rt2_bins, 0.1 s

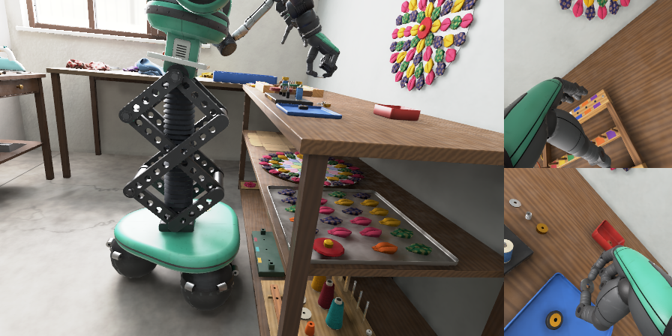R 431 -202 902, 1 -1 -100, 98 20 0, 9, tips 18 30 106, 18 64 108, 6 45 62, -10 43 56, -22 42 51. L 468 392 1051, 0 0 -100, -100 0 0, 96, tips 15 12 123, 21 -106 124, 4 -106 125, -13 -107 122, -28 -104 102. Base. Camera 119 -1169 916, 12 94 -31, 99 -10 9

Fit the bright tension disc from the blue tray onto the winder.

0 127 148 130 127 128 124 255 128 128 128 128 128 128 128 128 128 128 128 128 128 128 128 128 128 128 128 128 128 0 128 128 128 128 128 128 128 128 128 128 128 128 128 128 128 128 128 128
